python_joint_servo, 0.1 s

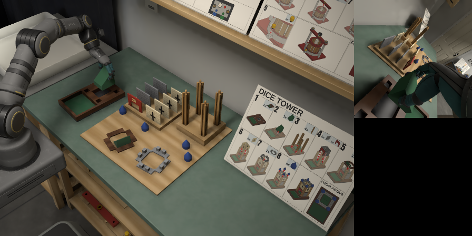R joints -29 54 -2 60 -30 87 127, 535 144 127, 0 -1 -100, -3 -100 1, 51, tips 14 5 105, 19 68 105, 6 69 105. Torso joints 579. Base. Camera -192 -1021 1119, 51 53 -68, 72 -70 0
arm.servo_j([-0.513, 0.939, -0.037, 1.044, -0.528, 1.526, 2.211])
arm.gripper.move(0.051)
arm.move_thumb(0.014, 0.005, 0.105)
arm.move_index(0.019, 0.068, 0.105)
arm.move_middle(0.006, 0.069, 0.105)
torso.move(0.579)
base.move(0.000, 0.000, 0.000)

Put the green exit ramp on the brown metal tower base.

arm.servo_j([-0.553, 1.053, -0.029, 0.946, -0.508, 1.534, 2.273])
arm.gripper.move(0.036)
arm.move_thumb(0.015, 0.026, 0.103)
arm.move_index(0.019, 0.058, 0.104)
arm.move_middle(0.005, 0.058, 0.103)
